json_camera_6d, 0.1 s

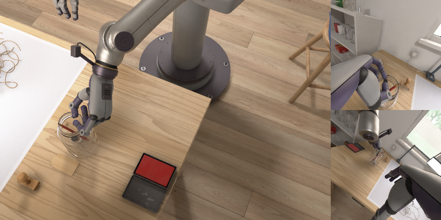R -243 -321 988, -1 44 90, -35 84 -42, 106, tips 16 -12 136, 28 115 137, 6 116 138, -18 116 134. L -240 33 890, -71 51 48, -40 -86 32, 0, tips 17 -37 114, 24 -61 114, 5 -32 88, -11 -29 77. Camera 987, 1 -44 -90
{"right": {"position": [-0.243, -0.321, 0.988], "rotation": [0.936, 0.322, -0.144, -0.352, 0.837, -0.420], "gripper": 0.106, "thumb": [0.016, -0.012, 0.136], "index": [0.028, 0.115, 0.137], "middle": [0.006, 0.116, 0.138], "ring": [-0.018, 0.116, 0.134]}, "left": {"position": [-0.240, 0.033, 0.890], "rotation": [-0.577, -0.034, -0.816, -0.403, -0.857, 0.321], "gripper": 0.000, "thumb": [0.017, -0.037, 0.114], "index": [0.024, -0.061, 0.114], "middle": [0.005, -0.032, 0.088], "ring": [-0.011, -0.029, 0.077]}}

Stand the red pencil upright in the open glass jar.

{"right": {"position": [-0.243, -0.321, 0.988], "rotation": [0.936, 0.322, -0.144, -0.353, 0.837, -0.419], "gripper": 0.106, "thumb": [0.016, -0.012, 0.136], "index": [0.028, 0.115, 0.137], "middle": [0.006, 0.116, 0.138], "ring": [-0.018, 0.116, 0.134]}, "left": {"position": [-0.239, 0.024, 0.877], "rotation": [-0.577, -0.034, -0.816, -0.403, -0.857, 0.321], "gripper": 0.010, "thumb": [0.017, -0.027, 0.115], "index": [0.025, -0.075, 0.114], "middle": [0.005, -0.035, 0.096], "ring": [-0.011, -0.030, 0.085]}}
